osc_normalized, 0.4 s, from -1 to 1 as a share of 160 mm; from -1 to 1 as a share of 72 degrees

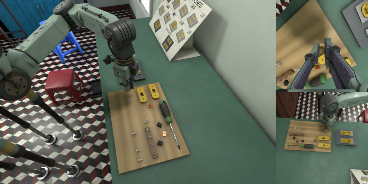R 640 16 81, 1 -1 -100, 49 87 0, 11. Camera 651 -358 552, 5 58 -81, 99 -11 -2

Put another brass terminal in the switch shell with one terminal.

[-0.084, 0.688, -0.009, 0.002, -0.001, -0.445, 0.86]
